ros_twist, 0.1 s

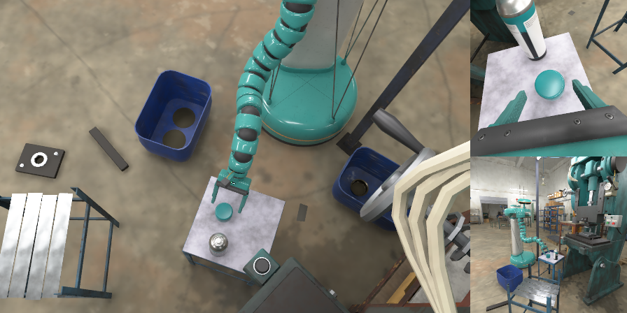R 703 -398 510, 63 -23 -74, -34 -94 0, 91. Camera 1046 -423 1891, -36 4 -93, 0 100 4

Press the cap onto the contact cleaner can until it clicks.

twist: {linear: {x: 0.091, y: -0.034, z: -0.099}, angular: {x: 0.00, y: 0.00, z: 0.00}}
gripper: {position: 0.086}
